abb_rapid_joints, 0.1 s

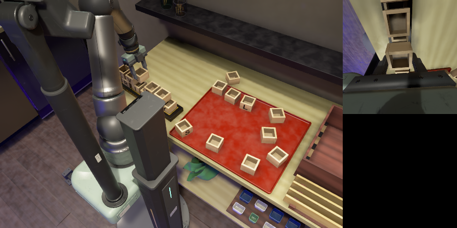R joints 50 25 -2 116 -10 48 -41, 271 -352 933, -20 2 -98, -8 -100 0, 56. Torso joints 525. Base. Camera -509 296 1795, 44 -47 -76, -78 -62 -7
MoveAbsJ [50.3,24.6,-2.3,115.9,-10.0,48.0,-40.6], vmax, fine, tool0;
g_MoveTo 56.4;
Set_torso [525.3];
Set_base [0.0,0.0,0.0];

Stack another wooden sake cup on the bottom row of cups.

MoveAbsJ [49.9,27.6,-2.9,116.8,-10.8,44.1,-39.1], vmax, fine, tool0;
g_MoveTo 46.4;
Set_base [-0.1,0.0,0.0];
